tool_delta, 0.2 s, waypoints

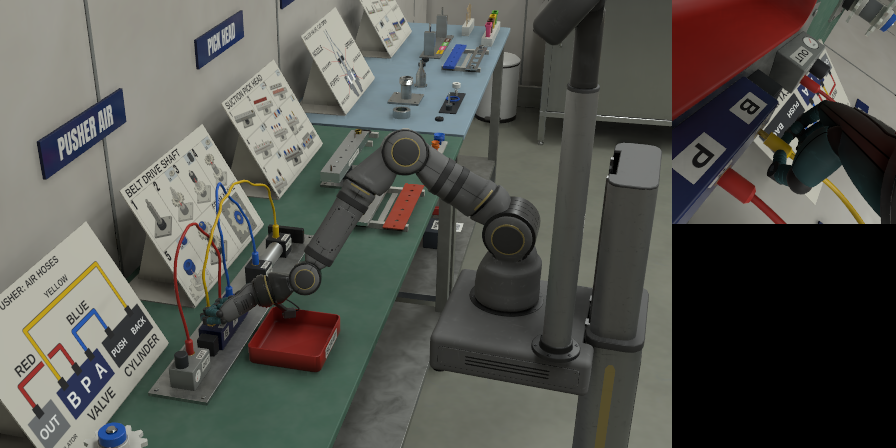R -278 976 1595, -81 29 51, -51 7 -86, 2, tips 14 29 90, 15 48 92, 6 38 52. Camera 1058, -1 44 90, 100 2 0

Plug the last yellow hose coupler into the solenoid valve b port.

R503499500500500500498t503521487i505478483m500500500
